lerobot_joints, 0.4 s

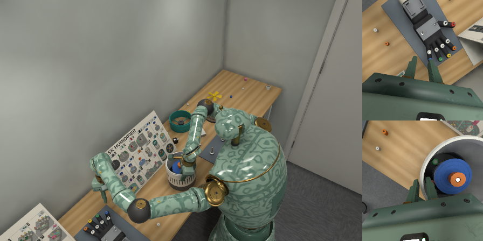R joints 129 -17 -85 100 -114 95 43, 329 189 136, 18 20 -96, 73 -68 0, 18. L joints 142 60 -119 79 151 -144 22, 519 502 165, -23 26 -94, 74 67 1, 28. Torso joints 167. Base. Camera -170 737 1251, 47 -54 -69, -79 -61 -6
{"right_j1.pos": 128.8, "right_j2.pos": -16.9, "right_j3.pos": -85.1, "right_j4.pos": 99.9, "right_j5.pos": -114.0, "right_j6.pos": 95.3, "right_j7.pos": 43.3, "right_grip.pos": 17, "left_j1.pos": 141.6, "left_j2.pos": 60.0, "left_j3.pos": -119.2, "left_j4.pos": 79.4, "left_j5.pos": 151.3, "left_j6.pos": -143.8, "left_j7.pos": 22.4, "left_grip.pos": 26, "t1.pos": 166.8, "forward.pos": 0.0, "left.pos": 0.0, "turn_left.pos": 0.0}

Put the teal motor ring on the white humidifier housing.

{"right_j1.pos": 130.5, "right_j2.pos": -16.6, "right_j3.pos": -83.5, "right_j4.pos": 98.9, "right_j5.pos": -112.5, "right_j6.pos": 96.6, "right_j7.pos": 41.6, "right_grip.pos": 17, "left_j1.pos": 141.7, "left_j2.pos": 60.0, "left_j3.pos": -119.2, "left_j4.pos": 79.4, "left_j5.pos": 151.3, "left_j6.pos": -143.9, "left_j7.pos": 22.4, "left_grip.pos": 26, "t1.pos": 166.8, "forward.pos": 0.0, "left.pos": 0.0, "turn_left.pos": 0.0}
